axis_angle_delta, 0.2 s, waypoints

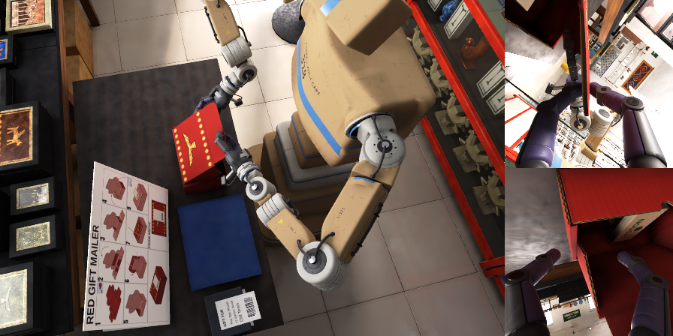R 424 -87 98, 70 28 -66, -12 95 28, 78, tips 0 -47 146, 0 47 147. L 371 33 201, 28 -93 -23, 66 1 75, 0, tips 0 6 145, 0 -7 146. Base. Camera 445 562 1191, -13 -37 -92, -97 23 4

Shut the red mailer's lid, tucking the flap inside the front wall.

right position: -0.8 0.1 0.3; rotation: 0.73 0.35 0.58 2.2; gripper: 7.8; thumb: 0.0 0.0 0.0; index: 0.0 -0.1 0.0
left position: 0.0 0.0 0.0; thumb: 0.0 -2.2 -1.4; index: 0.0 3.4 -2.3
base: 0.0 0.0 0.0
